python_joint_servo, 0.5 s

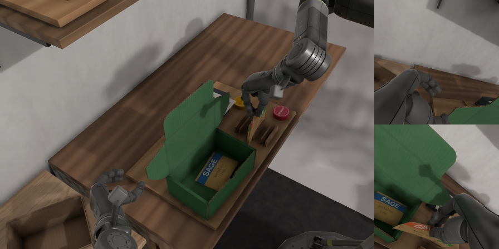R joints 88 27 -92 127 52 -102 108, 393 -49 191, -1 -1 -100, 98 -19 -1, 0, tips 13 39 126, 25 51 126, 7 55 127, -10 42 57, -22 41 52. L joints 35 41 -11 76 96 -64 14, 573 280 200, -2 -88 -47, -100 3 0, 42, tips 15 -18 124, 24 -75 125, 6 -76 125, -10 -40 66, -21 -39 60. Torso joints 344. Base. Camera 224 608 840, 35 -60 -72, -89 -44 -6
right.servo_j([1.539, 0.464, -1.598, 2.215, 0.901, -1.778, 1.880])
right.gripper.move(0.000)
right.move_thumb(0.013, 0.039, 0.126)
right.move_index(0.025, 0.051, 0.126)
right.move_middle(0.007, 0.055, 0.127)
right.move_ring(-0.010, 0.042, 0.057)
right.move_little(-0.022, 0.041, 0.052)
left.servo_j([0.614, 0.711, -0.187, 1.324, 1.673, -1.121, 0.253])
left.gripper.move(0.042)
left.move_thumb(0.015, -0.018, 0.124)
left.move_index(0.024, -0.075, 0.125)
left.move_middle(0.006, -0.076, 0.125)
left.move_ring(-0.010, -0.040, 0.066)
left.move_little(-0.021, -0.039, 0.060)
torso.move(0.344)
base.move(0.000, 0.000, 0.000)

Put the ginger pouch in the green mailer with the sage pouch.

right.servo_j([1.523, 0.111, -1.602, 1.825, 0.889, -1.771, 1.895])
right.move_thumb(0.016, 0.051, 0.122)
right.move_index(0.023, 0.045, 0.124)
right.move_middle(0.006, 0.047, 0.123)
right.move_little(-0.021, 0.041, 0.052)
left.servo_j([0.613, 0.712, -0.187, 1.330, 1.672, -1.119, 0.257])
left.gripper.move(0.043)
left.move_index(0.023, -0.075, 0.125)
